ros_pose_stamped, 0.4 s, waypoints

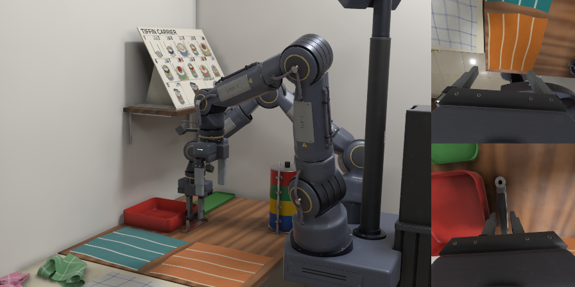R 568 -72 44, 0 0 -100, -100 0 0, 30. L 339 236 247, 0 0 -100, 0 -100 0, 110. Base. Camera -339 1480 625, 46 -87 -18, -88 -47 1
right_pose: {position: {x: 0.5679, y: -0.0725, z: 0.0439}, orientation: {x: -0.707, y: 0.707, z: -0.001, w: 0.000}}
right_gripper: {position: 0.0299}
left_pose: {position: {x: 0.3391, y: 0.2363, z: 0.2469}, orientation: {x: 1.000, y: 0.000, z: 0.000, w: 0.001}}
left_gripper: {position: 0.1100}
base: {forward: 0.0000, left: 0.0000, turn_left: 0.000}

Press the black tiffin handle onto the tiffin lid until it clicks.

right_pose: {position: {x: 0.5685, y: -0.0723, z: 0.0376}, orientation: {x: -0.707, y: 0.707, z: -0.002, w: 0.000}}
left_pose: {position: {x: 0.3392, y: 0.2362, z: 0.2469}, orientation: {x: 1.000, y: 0.000, z: 0.000, w: 0.001}}
base: {forward: 0.0000, left: 0.0001, turn_left: 0.000}
